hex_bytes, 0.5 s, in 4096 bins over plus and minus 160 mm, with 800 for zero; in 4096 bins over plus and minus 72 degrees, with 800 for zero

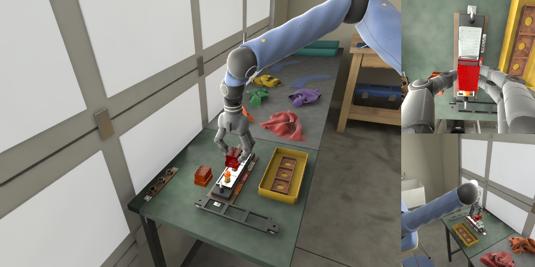R 80 555 769, 1 100 0, 88 -1 -47, 38, tips 0 -31 176, 15 29 178, -15 29 178. Base. Camera 1465, -4 51 86, 100 9 0

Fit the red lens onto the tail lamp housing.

8098008C3800800800D8D8008008008008008008008008007FF7FF7FF
